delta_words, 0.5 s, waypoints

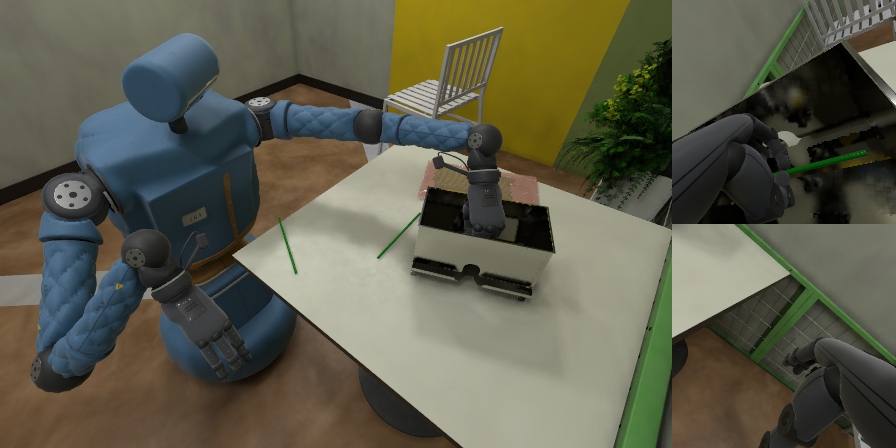R -234 592 320, 0 100 0, 74 0 -67, 96, tips 17 -13 122, 29 106 123, 6 107 125, -18 107 121. L 281 554 526, 0 100 -1, -5 1 100, 0, tips 17 -37 107, 24 -52 109, 6 -44 65, -13 -42 58. Camera 631, -2 68 74, 100 3 0

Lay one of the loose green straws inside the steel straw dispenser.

R down 1 near 1 tipaway 0 L down 12 away 1 tipaway 0t501497499i500503498m500500500r500500500
